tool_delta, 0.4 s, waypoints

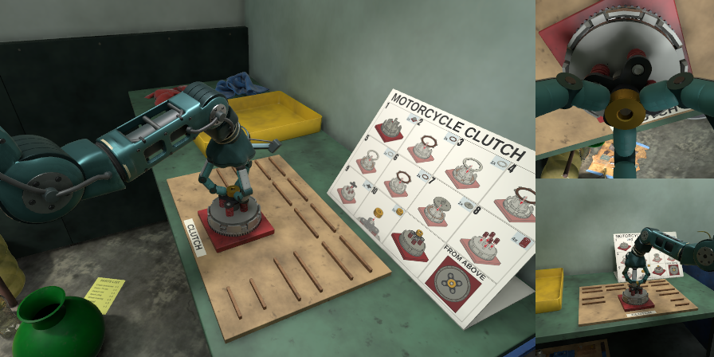R -72 443 598, 0 100 0, -45 0 -89, 26, tips 0 -21 136, 19 11 136, -18 10 136. Base. Camera 546, 1 56 83, 100 -1 0

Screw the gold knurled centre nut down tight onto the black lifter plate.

R499501500499499463508t500495500i504503500m497501499 B500500500
